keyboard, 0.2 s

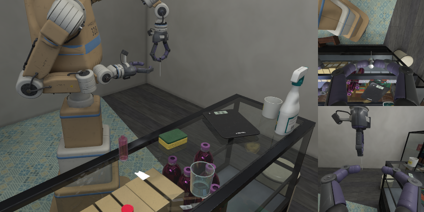R -42 385 1181, 76 3 65, 65 0 -76, 46, tips 0 -31 130, 0 31 130. L 13 394 1284, 0 100 0, 71 0 70, 10, tips 0 14 130, 0 -13 131. Camera 585, 1 45 89, 100 -2 0

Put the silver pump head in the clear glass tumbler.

R> d5 r7 w35 q2 L> x10
